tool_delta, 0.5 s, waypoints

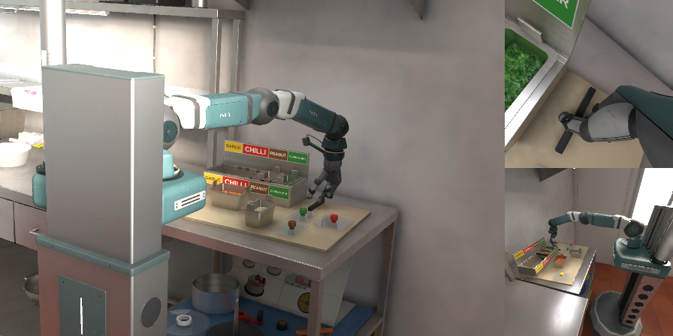R 244 556 1789, -36 82 -45, 52 58 63, 0, tips 55 44 116, 21 47 121, 5 40 64. Base. Camera 1395, 1 25 97, 100 -5 0

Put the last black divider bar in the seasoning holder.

R500512516500501501500t500501500i500500499m500500500 B500500500
